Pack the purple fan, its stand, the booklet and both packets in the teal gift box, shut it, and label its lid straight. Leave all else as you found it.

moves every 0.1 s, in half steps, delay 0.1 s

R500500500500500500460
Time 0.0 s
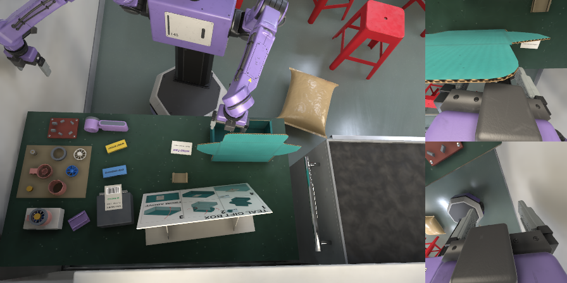C569 R352774417500600500402500520094e421692456 L536752353500600500402500520094e563688432

R504502514500494500460 L503494515
R512504536500484500460 L508484540
R521506565500472500488 L514470574
R528506591500462500500 L519458605e551464589
R532508605500456500500e533464554 L522454617502500501500e618488570
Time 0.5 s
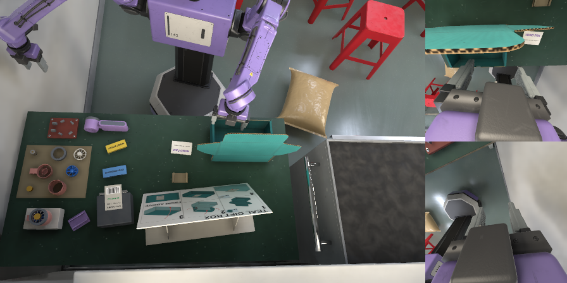C569 R354775424500600500400500508052e423688461 L537748362500600500402500520094e566684440

R533510603500456500500e543472539 L520454613e668522536
R533510598500456500500e550480518 L522458599e682552506
R534510599502456501500e556486505 L521462575500500500500e647558495
R534510606500452500500e558492499 L518468557498500499500e602550494
R535512618501450498500e558496493 L509478536e556532495
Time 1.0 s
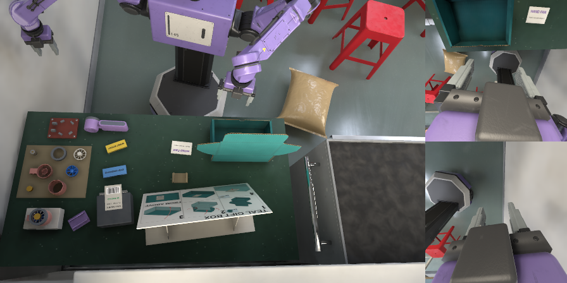C569 R361776444500600500402499478052e432684466 L541741380499600500402499520094e595690445

R535514620501448498500e553500490 L503488521
R538514620503448500500e550504484
R538512617502448501500e541506485
R537512614502448501500e532502493
R534510609500452500500e522502495
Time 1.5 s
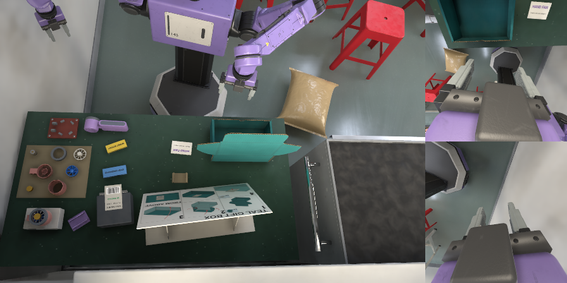C569 R368779467500600499416499446052e442684464 L542739383500600500402500520094e598692444

R528510594501458498500e512504492
R522508570501468498500e507508485
R514504543e503506484
R506502521503490500500
hold
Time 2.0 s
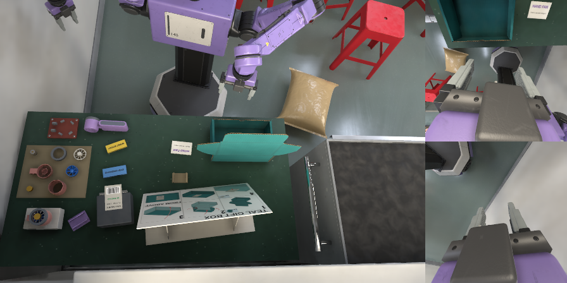C569 R372780480500600499428500430052e443684463 L542739383500600500402500520094e598692444

hold
hold
hold
B504500501
B517500505
B533500510
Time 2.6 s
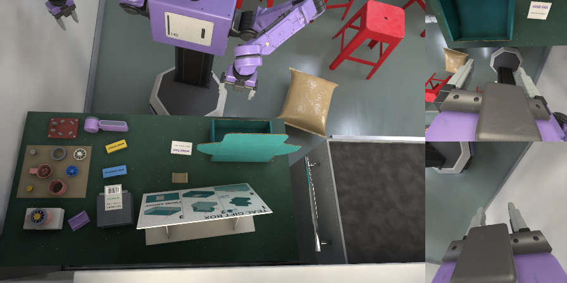C569 R372780479500600500429500430052e443685460 L542739382500600499402500520094e598692443

B546501513
B549501514
B542500512
B526500506
B510500506
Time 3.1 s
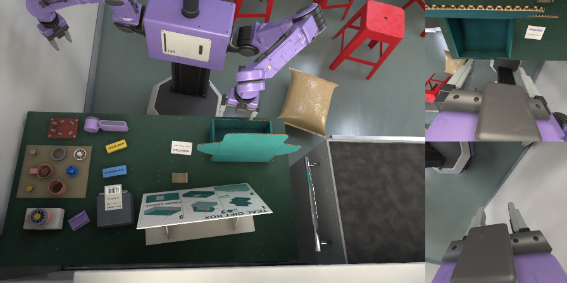C569 R369781452500600501432501427052e441685438 L542740361500600501401500516094e596692426

B500500512
B498500524
L503500500 B499500537
R502500494 B499500550
L504502498 B499500561
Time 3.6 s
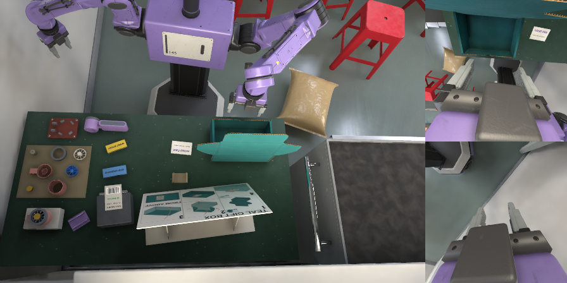C569 R372780441500600500439500421052e445685433 L553739367500600500400500506094e601692436

R501498498 B498500570
R502498501 B499500577
L502500501500498500500 B498500581
B498500584
R501500498 B498500585
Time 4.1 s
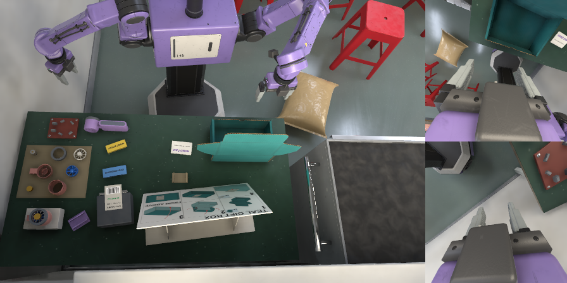C569 R386780409500600500462500408052e458685420 L580739385500600500402500480094e608692464

L500498503 B499500584
B499500580
B498500573
B498500565
B499500555
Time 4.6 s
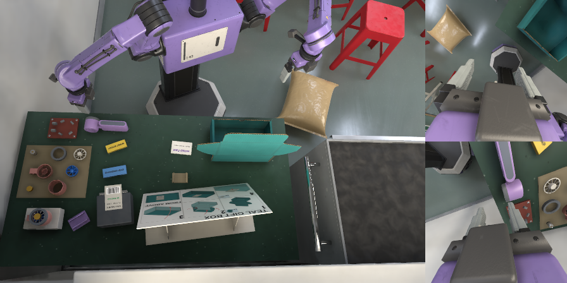C569 R408780381500600500487500401052e475685411 L601739410500600500411500454094e607692493

R497500500 L498500499 B499500544
R497500500 B499500532
B500500518
L497498497500502500500
R497502500
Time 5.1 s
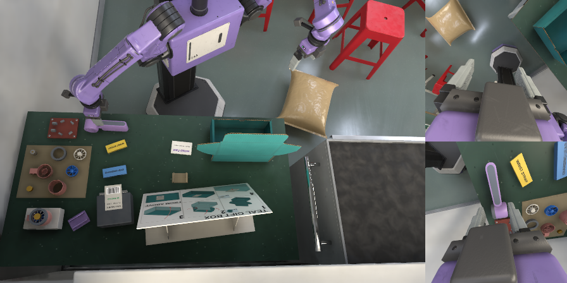C569 R417780373500600500497500400052e481685409 L608739420500600500416500446094e605692504

R497502500
hold
hold
hold
hold
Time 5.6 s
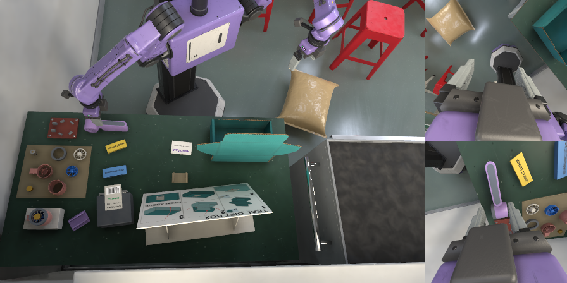C569 R417780373500600500497500400052e481685409 L607739420500600500415500447094e605692503

R501520498
R503542497
R504566498
R504578495e471506457
R503578497e468508457
R501570498e469510459
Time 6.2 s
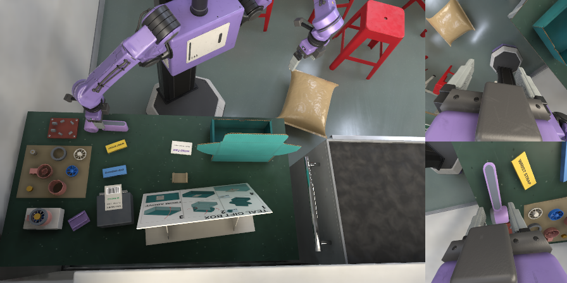C569 R417790372500600500497500400052e476685403 L607739420500600500415500447094e605692503

R500558500
R500546500
R502530501
hold
hold
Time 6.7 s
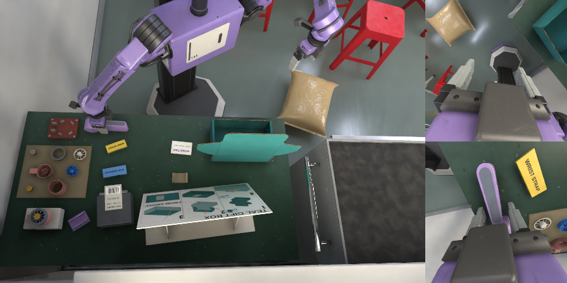C569 R417800372500600500497500400052e471687398 L607739420500600500415500447094e605692503

hold
R500500500
hold
R498500499500500500460
R500500500500500500460
R500500500500500500460
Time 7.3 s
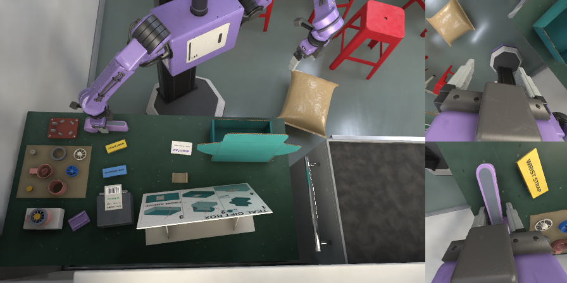C569 R417800372500600500497500400028e471687398 L607739420500600500415500447094e605692503

R500500500500500500490
R500500500500500500490
R500500500500500500490e484492513
Re473486519
R500488500
R500468500
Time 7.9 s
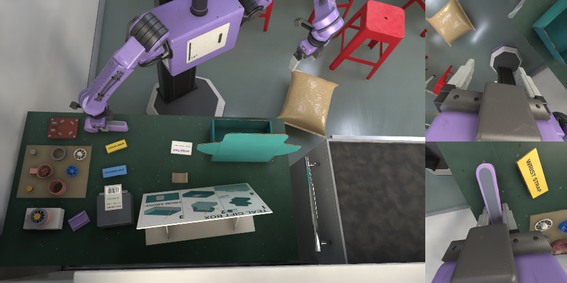C569 R417800372500600500497500400028e469685400 L607739420500600500415500447094e605692503

R511444493
R528422482503500503500e569500539
R552412465506500505500e589508540
R574410449509498505500e596516538
R592416439510498506500e587518539
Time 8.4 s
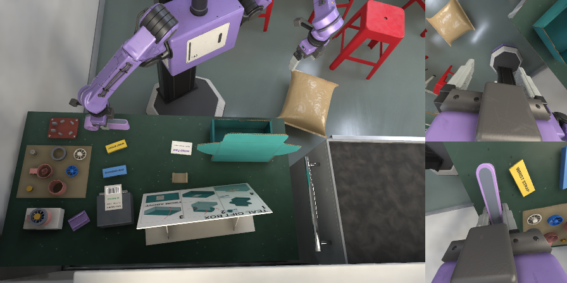C569 R423787368498600502497502400028e481685408 L607739420500600500415500447094e605692503

R602422437513498506500e566516539
R611432439515496507500e539506540
R618442442516496508500e515498536
R626454452518494510500e503494528
R634466461518494510500e492492522
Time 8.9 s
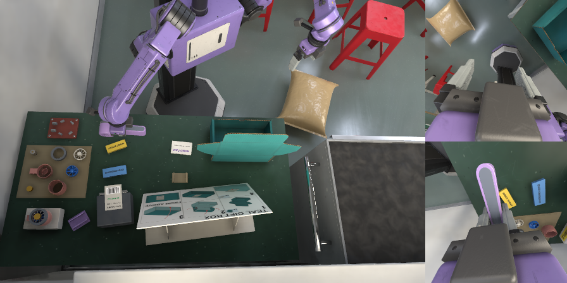C569 R444774356492599512499512401028e490686415 L607739420500600500415500447094e605692503

R640474476519494508500e492492516
R647476490519492508500e484490516
R651476503518492507500e474486515
R652476515515492504500e468484513
R653478523510494503500e468484510
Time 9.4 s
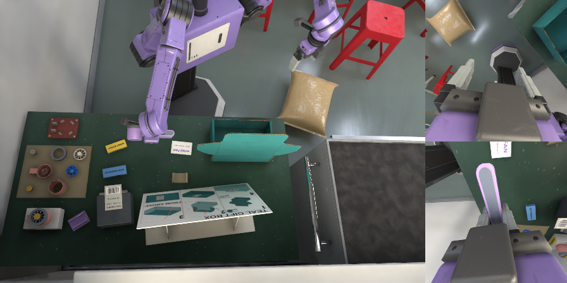C569 R472769354484596523503524403028e487685419 L607739420500600500415500447094e605692503

R652480528506496499500e466486503
R653486529503496497500e470490498
R654492527498496493500e475492492
R654498524494496492500e483496486
R654502522489498488500e491500482
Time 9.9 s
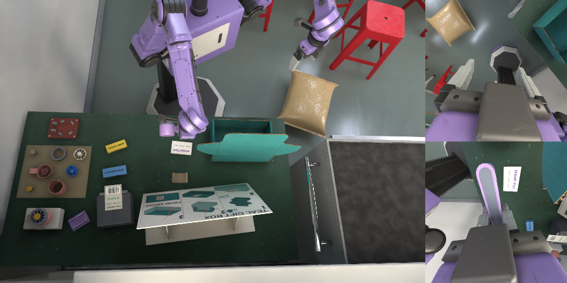C569 R501767359484596523506525403028e483683419 L607739420500600500415500447094e605692503

R655506520486498488500e494502476
R655510520483498486500e499506470
R655512520482498485500e507510467
R655514520482498485500e518514469
R652516520482498485500e525520464
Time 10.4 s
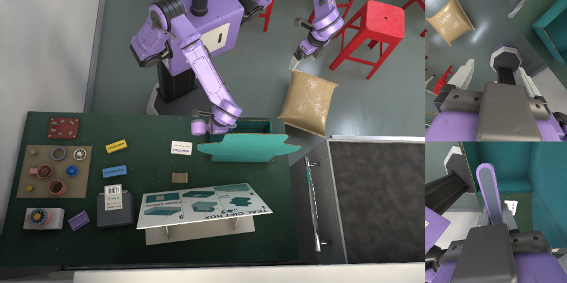C569 R530769362491599513508513401028e483684414 L607739420500600500415500447094e605692503

R648516522483498486500e531524460
R632516519483500486500e531524466
R608514514485500487500e526522472
R576510509489500488500e517516480
Re509508486
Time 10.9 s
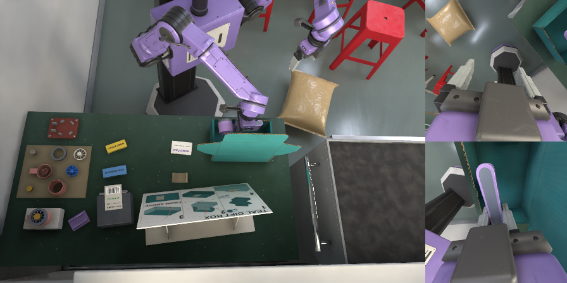C569 R554772365498600502510502401028e489689408 L607739420500600500415500447094e605692503

R520500501497500495500
hold
hold
hold
R499528507
R500558513
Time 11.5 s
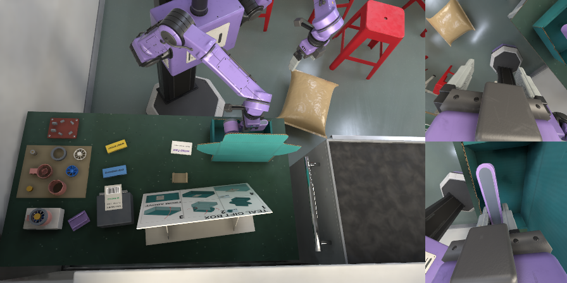C569 R556772365500600500510500400028e490689407 L607739420500600500415500447094e605692503

R498592514
R499610510e521526468
R499610504e522530461
R499600502
R500578500
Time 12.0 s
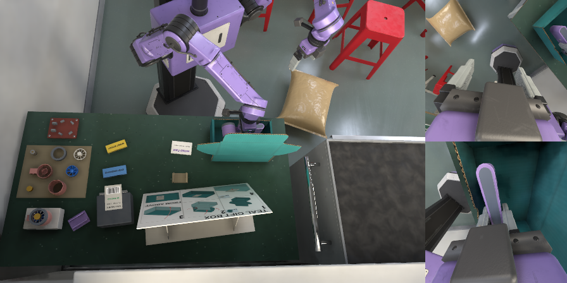C569 R556790367500600500510500400028e494693402 L607739420500600500415500447094e605692503

R499556502
R502534501
R500516500
hold
hold
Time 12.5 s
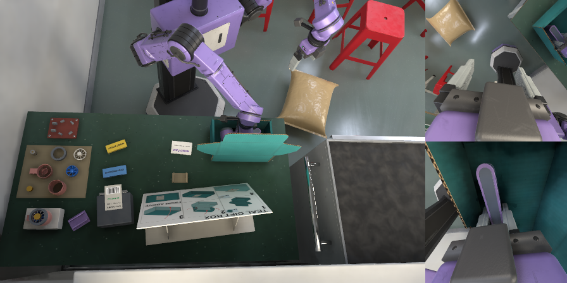C569 R556800367500600500510500400028e497696400 L607739420500600500415500447094e605692503

hold
R500498500500500500510
hold
hold
hold
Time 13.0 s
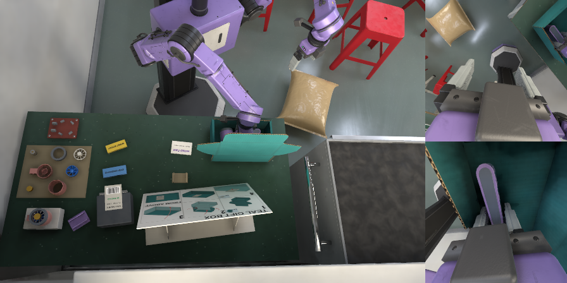C569 R556800367500600500510500400038e497696400 L607739420500600500415500447094e605692503

R500496500
R500472500
R500442500
R499404502500502500500
R497384500500506500500
R486394498501518498500
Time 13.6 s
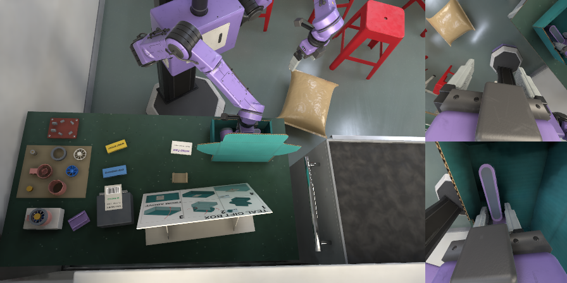C569 R556791367500600500509500400038e492692403 L607739420500600500415500447094e605692503

R470418496500532497500
R448442490500544497500
R429456485500550497518
R414462481500554497500
R404466477500554497500
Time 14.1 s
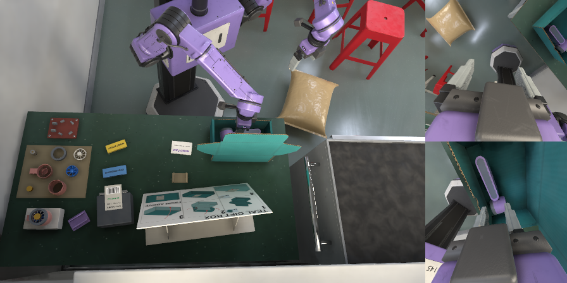C569 R549776365502600499486500401056e483685409 L607739420500600500415500447094e605692503

R397470474500554497500
R392472470500554497500
R388474466500554497500e389486483
R383476462500554497500e337506429
R383480457500552497500e295536389
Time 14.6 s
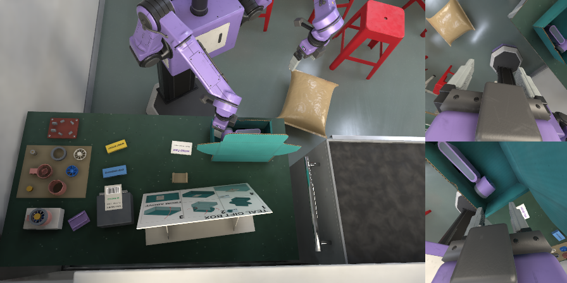C569 R529770360504600498451500413056e465681411 L607739420500600500415500447094e605692503

R380484450497552497500e288570380
R380488444496552499500e300598390
R381490440496554499500e319620408
R382494435496554499500e341634425
R383496431496554499500e364642441
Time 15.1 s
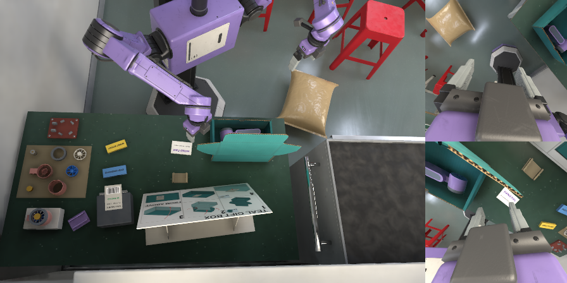C569 R505767351505600495425501434056e427698391 L607739420500600500415500447094e605692503

R383500425496554499500e388642456
R381504421494554501500e409636468
R380506418496556502500e429626479
R382508414496556502500e443616487
R383512413496556502500e459606489
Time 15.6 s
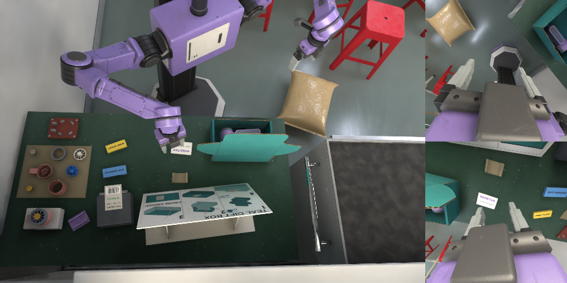C569 R483767337504600491406501465056e408724385 L607739420500600500415500447094e605692503

R383514410496554502500e471594491
R384516408496554502500e480582493
R384516405496554502500e487568494
R384518405496554502500e494546495
R382520407496554502500e497528497
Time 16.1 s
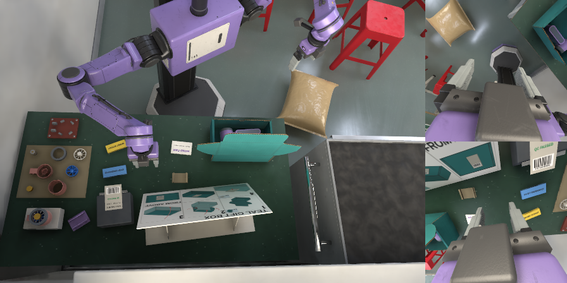C569 R461769320501599488400501500056e404740383 L607739420500600500415500447094e605692503

R384522408495554503500e501512496
R384522411495554503500
R387522414495556503500
R389524418495554503500
R390526419495554503500
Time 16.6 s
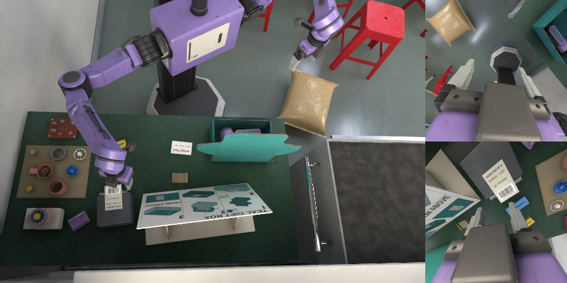C569 R439773303496599487407501535056e405740382 L607739420500600500415500447094e605692503

R391528422495554503500
R392530423496554505500
R394532427496554505500
R396532431496552505500
R402532436496550505500
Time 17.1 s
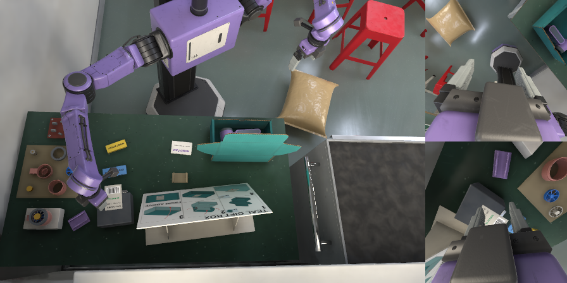C569 R419779289489599488425500566056e413734376 L607739420500600500415500447094e605692503

R419526448495542503500
R438518459495532503500
R462510474495518503500
hold
hold
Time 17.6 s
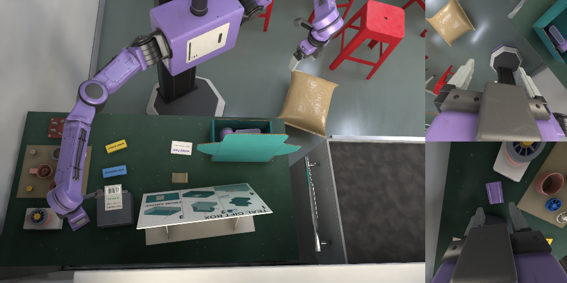C569 R405784280485598490443500582056e423734369 L607739419500600500415500447094e605692503

R498500499499502502500
hold
hold
hold
R498528499
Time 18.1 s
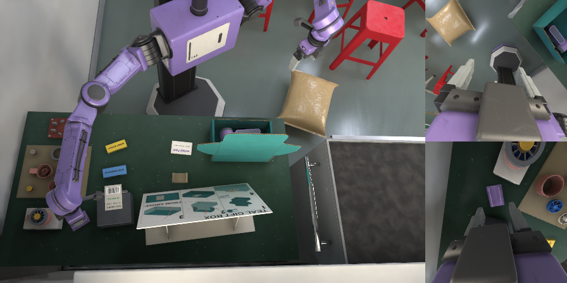C569 R405784280484598489444500583056e423734369 L607739420500600500415500447094e605692503

R500558497
R500590497
R500602497
R500590497
R500570500
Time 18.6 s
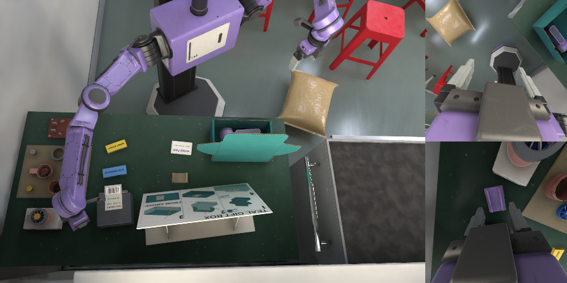C569 R405799279484598489444500583056e422738369 L607739419500600500415500447094e605692503

R500540500
R499520502
hold
hold
hold
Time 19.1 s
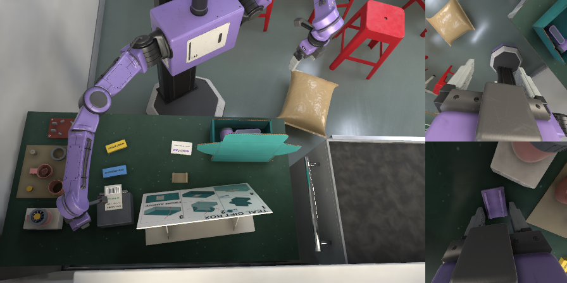C569 R405804279484598489444500583056e422740368 L607739420500600500415500447094e605692503

hold
R500500500500500500460
R500500500502500501460
R500500500502500501460
hold
R500500500500500500500
R502498501500500500460
R500500500500500500490
